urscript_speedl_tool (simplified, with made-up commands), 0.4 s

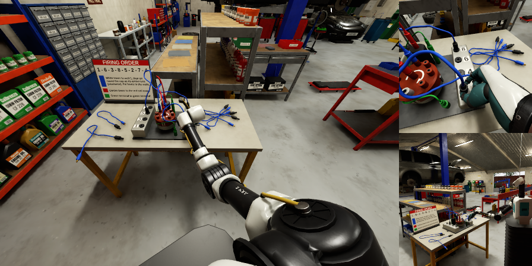R -78 544 662, -56 81 18, 48 14 87, 5, tips 13 35 123, 16 65 125, 7 45 63, -10 43 56, -22 42 51. Base. Head -30 42. Camera 652, 1 69 73, 100 -1 0

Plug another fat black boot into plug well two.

speedl(in_tool([-0.019, 0.003, 0.021, 0.20, -0.05, -0.30]), a=5)
rq_move(255)
set_thumb([0.000, 0.000, 0.000])
set_index([0.000, 0.000, 0.000])
set_middle([0.000, 0.000, 0.000])
set_ring([0.000, 0.000, 0.000])
set_little([0.000, 0.000, 0.000])
set_base([0.000, 0.000, 0.000])
set_head([0.00, 0.00])
